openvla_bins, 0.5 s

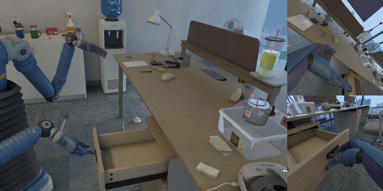R -285 276 1164, 60 44 67, 57 36 -74, 18, tips 16 17 144, 14 64 142, 6 36 80, -9 32 71. L -320 -300 1554, 58 52 -63, -72 -5 -70, 116, tips 15 27 139, 23 -111 142, 6 -111 142, -11 -111 137. Camera 1379, 4 -90 -43

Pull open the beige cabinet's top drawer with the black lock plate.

124 125 125 128 128 128 42 128 128 128 129 129 128 128 128 128 128 128 128 132 129 129 129 126 128 255 128 128 128 128 128 128 128 128 128 128 128 128
